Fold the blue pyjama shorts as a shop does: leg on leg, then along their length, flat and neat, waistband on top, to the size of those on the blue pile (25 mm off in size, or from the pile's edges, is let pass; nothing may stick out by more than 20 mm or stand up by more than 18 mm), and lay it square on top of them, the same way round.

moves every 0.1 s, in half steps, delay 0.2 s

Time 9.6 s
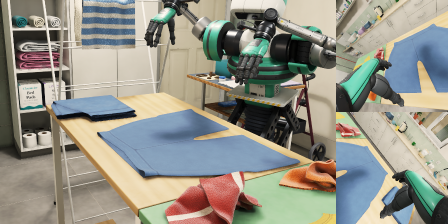C517 R498541618501600501437501422096t515488623i521606624m504606625r487607622l472604602e506501722 L570563565500600501563499578096t515512623i521394624m504394625r487393622l472396602e661542555

hold
R500506500 L500506500e493514498
R499520498e500516497 L499520498e485544492
R497538497502500499500e498534494 L499538498502500499500e478572487
R496552495e493548495 L497552497e476586484
R497556497e492554497 L497556497e477586486
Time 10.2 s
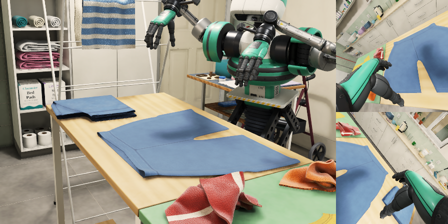C517 R498546618501600501437501422096t515488623i521606624m504606625r487607622l472604602e506504722 L570568565501600501563499578096t515512623i521394624m504394625r487393622l472396602e659550554

R499550498e492554497 L499550498e480578486
R501544502500500500500e492554497 L501544502e478572487
R501538502e492554497 L501540502e477566486
R501538502e492556497 L501540502e476568484
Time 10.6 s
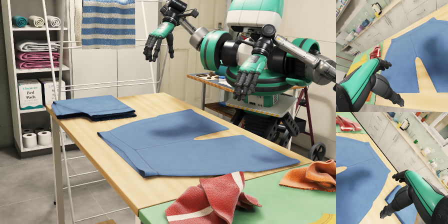C517 R497557617501600501437502422096t515488623i521606624m504606625r487607622l472604602e504516721 L569579565501600501563499578096t515512623i521394624m504394625r487393622l472396602e654568551

R501540502e492558497 L500540500e471570485
R503534503e493556498 L501536502e470568484
R503520503498500501500e496552498 L503522503e470550481
R504504505e501532502 L504504505498500501500e480522486
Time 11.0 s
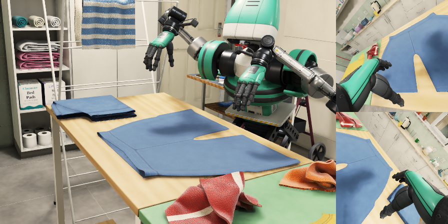C517 R497566618501600501437502422096t515488623i521606624m504606625r487607622l472604602e502528721 L569588565501600501562499578096t515512623i521394624m504394625r487393622l472396602e649582548

R504496505 Le493502495
hold
hold
hold
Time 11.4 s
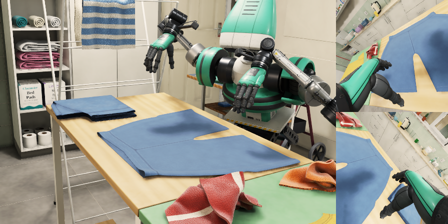C517 R498565618501600500437501422096t515488623i521606624m504606625r487607622l472604602e503532721 L570588565500600501562500578096t515512623i521394624m504394625r487393622l472396602e646585546

L499502498
B500501494
R500500500 B500504483
B501508469
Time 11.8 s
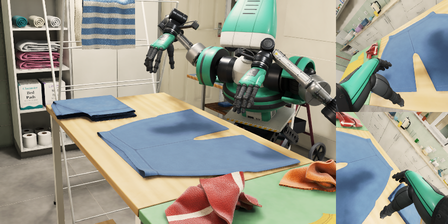C517 R497566619501600501437501422096t515488623i521606624m504606625r487607622l472604602e503532722 L569588565500600501563499578096t515512623i521394624m504394625r487393622l472396602e646585546

B501512456
B501514445
B502516437
B502518430
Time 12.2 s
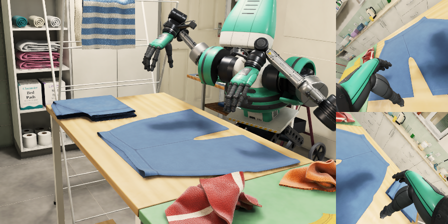C517 R495566630501600501428501431096t515488623i521606624m504606625r487607622l472604602e513532731 L560588568500600501572499570096t515512623i521394624m504394625r487393622l472396602e633585539

B502519425
B502519422
B502519423
B502519426
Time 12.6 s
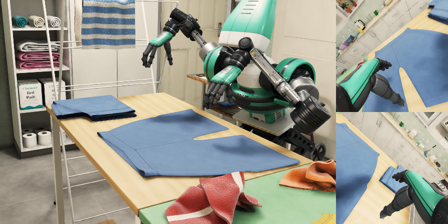C517 R494566650501600500415501448096t515488623i521606624m504606625r487607622l472604602e533532745 L544588576500600501585499553096t515512623i521394624m504394625r487393622l472396602e609585532

B502517432
B502515440
B501513450
B501510462
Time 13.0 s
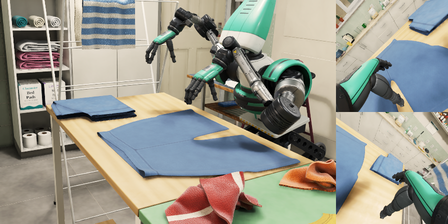C517 R497566669501600500406501466096t515488623i521606624m504606625r487607622l472604602e554532754 L530588586500600501594499534096t515512623i521394624m504394625r487393622l472396602e586585530

B500506475
B500503488
hold
hold
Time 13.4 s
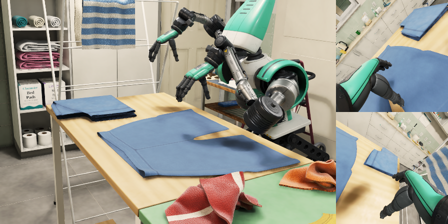C517 R499566676501600500403501474096t515488623i521606624m504606625r487607622l472604602e563532756 L526588591501600501596499526096t515512623i521394624m504394625r487393622l472396602e577585530

hold
hold
L478504496500510500500t500499500i500501500m500502500r500502500l500501501e515490490
L454510490500520500500t500495501i500503501r500505500l500503502e527484482
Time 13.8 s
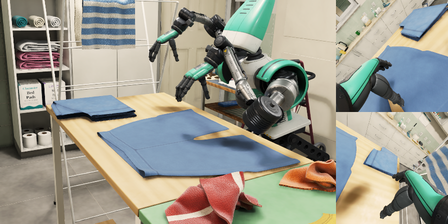C517 R499566676501600500403501474096t515488623i521606624m504606625r487607622l472604602e563532756 L526588591500600501596499526096t515512623i521394624m504394625r487393622l472396602e577585530

L439514485500524500500t500482504i500509503m500506501e521494487
L432516483500526500500t500495501i500506501m500504500r500503500e507506496
L426518482500530500500t500499500m500505500r500504500l500503502
L423518482500532503500t500502499i500501499m500504500r500505500l500504502
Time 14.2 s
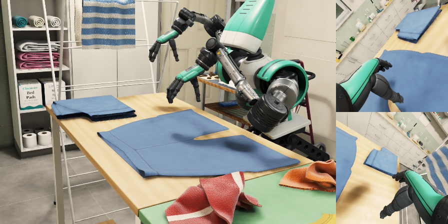C517 R499566676501600500403501474096t515488623i521606624m504606625r487607622l472604602e563532756 L514591588501600500599499510085t515500626i521402626m504399626r488398622l472398604e580583528

L420518482500534503500t500499499i500502499m500504500r500505500
L418520482501534502500t500494501i500502501m500501500r500505500l500504502
L415520481501534502500t500481501i500509501m500505500r500505500l500504502
L413522480500536503500t500498500i500504500r500504500l500501501
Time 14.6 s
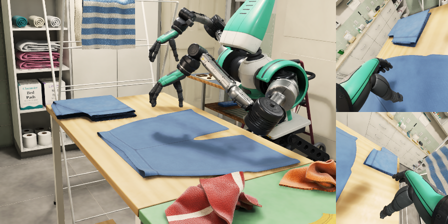C517 R499566676501600500403501474096t515488623i521606624m504606625r487607622l472604602e563532756 L497595584501600501599499486083t515501625i521404626m504403626r488404622l472403606e576587530

L413522480498536501500t500502499i500504499r500505500l501504501
L416520480498534501500t500504499m500505500r500505500l501505502
L418518482500534503500t500500499i500503500r500505500l500505502
L420518482500532503500t500495500i500504500m500505500r500505500l499504500
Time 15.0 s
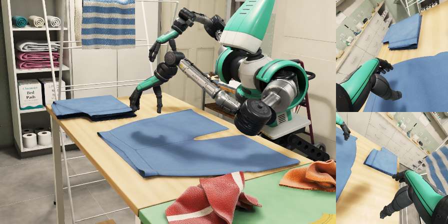C517 R499566676501600500403501474096t515488623i521606624m504606625r487607622l472604602e563532756 L479599580501600500592499462073t515497625i521410626m504408626r488410622l473410609e568588536

L426518482500530503500t500497500i500504500m500505500r500505500
L430516484500530503500t500496500i500504500m500505500r500505500l500503500
L434514486500528503500i500504500m500505500r500504500l500503500
L441510488498522501500t500497500i500504500m500505500
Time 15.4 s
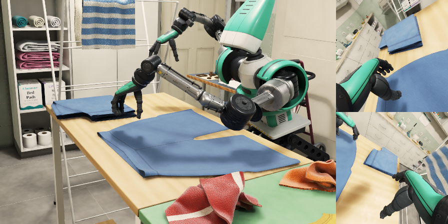C517 R499566676501600500403501474096t515488623i521606624m504606625r487607622l472604602e563532756 L464603576501600500581500442063t515493625i521414626m504414626r488416622l472414609e557586546

L465506493498514501500t500496500i500504500
L489502499t500498500i500501500m500501500
Lt500488499i500506499m500503499
Lt500499500i500501500m500500499
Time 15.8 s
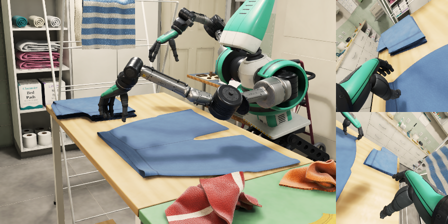C517 R499566676501600500403501474096t515488623i521606624m504606625r487607622l472604602e563532756 L456605575500600500574500433055t515489625i521419626m504419626r488419622l472417609e551582554

Lt500494500i500503500m500502500
R498500504 Lt500504500i500498500m500499500
R498500513499500498500
R495502525496498498500e507518518
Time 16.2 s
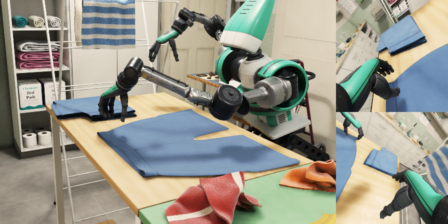C517 R499566676501600500404501474096t515488623i521606624m504606625r487607622l472604602e563532756 L456605575500600500575500433048t515484625i521421625m504420625r488419622l472417609e551582554

R493508535495496497500e511530525
R493514543493494495500e508544530
R491522548492492494500e506558534
R491528548491486492500e505568536
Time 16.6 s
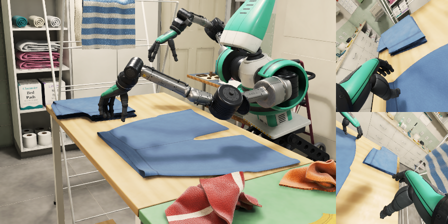C517 R497568683504600496404502471096t515488623i521606624m504606625r487607622l472604602e565539761 L456605575500600500575500433052t515487624i521420625m504419625r488419622l472417609e551582554

R495538539491480492500e496578532
R498546525488474492500e488586526
R501554507486466493500e479594518
R504560483486458493500
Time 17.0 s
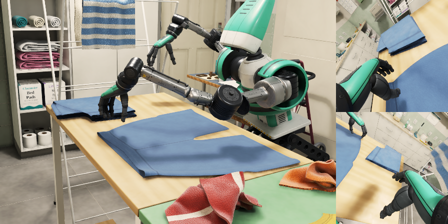C517 R496575690510599489410504458096t515488623i521606624m504606625r487607622l472604602e564556768 L456605575500600500575500433052t515487624i521420625m504419625r488419622l472417609e551582554

R510560460486450496500e454596495
R517558437489444499500e442592482
R524552418490436504500e431586467
R532542400491430508500e421570452
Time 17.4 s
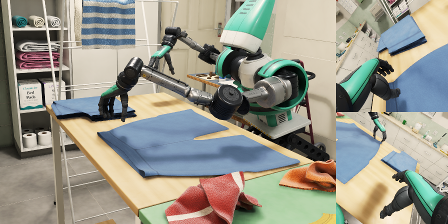C517 R499588683518597484430501428096t515488623i521606624m504606625r487607622l472604602e555576768 L456605575500600500575500433052t515487624i521420625m504419625r488419622l472417609e551582554

R543538394494430511500e420556442
R551530391496430514500e421538437
R557524395499430517500e425522433
R560520405500434518500e434510433
